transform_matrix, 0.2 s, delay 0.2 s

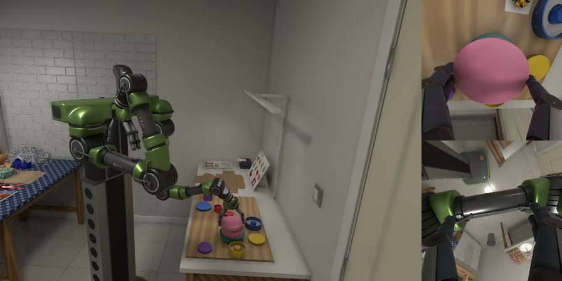R 271 -206 1459, 0 0 -100, 100 0 0, 126, tips 0 -75 146, 12 74 147, -12 74 147. L 516 326 914, 9 4 -100, 86 51 10, 120, tips 0 68 145, 12 -68 147, -12 -69 147. Base. Camera 1042 -834 1742, -49 83 -27, 85 52 4
right matrix: 0.000 1.000 -0.002 0.271 1.000 0.000 0.000 -0.206 0.000 -0.002 -1.000 1.459; gripper: 0.126; thumb: 0.000 -0.075 0.146; index: 0.012 0.074 0.147; middle: -0.012 0.074 0.147
left matrix: -0.508 0.857 0.090 0.516 0.861 0.506 0.044 0.326 -0.008 0.099 -0.995 0.914; gripper: 0.120; thumb: 0.000 0.068 0.145; index: 0.012 -0.068 0.147; middle: -0.012 -0.069 0.147
base: 0.000 0.000 0.000

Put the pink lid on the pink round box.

left matrix: -0.508 0.857 0.090 0.519 0.861 0.506 0.043 0.329 -0.009 0.099 -0.995 0.907; gripper: 0.105; thumb: 0.000 0.059 0.148; index: 0.012 -0.060 0.149; middle: -0.012 -0.063 0.149
